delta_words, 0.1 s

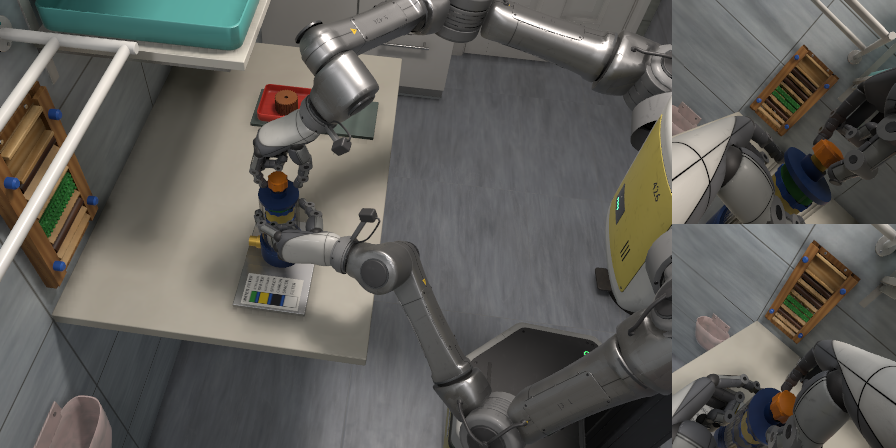R -73 807 728, 0 100 0, -100 0 4, 27, tips 14 21 134, 17 82 136, 6 47 80, -11 44 72. L -75 875 721, -38 20 90, 92 -1 39, 45, tips 12 -9 134, 17 -91 135, 7 -49 67, -11 -47 60. Camera 1033, 2 79 62, 100 -3 0

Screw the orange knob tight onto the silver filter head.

R left 6 up 2 away 7 tipaway 0 open 1t500500500i500499499m500500500r500500500 L down 1 tipaway 0 close 15t499479498i501519498m500501501r500500500
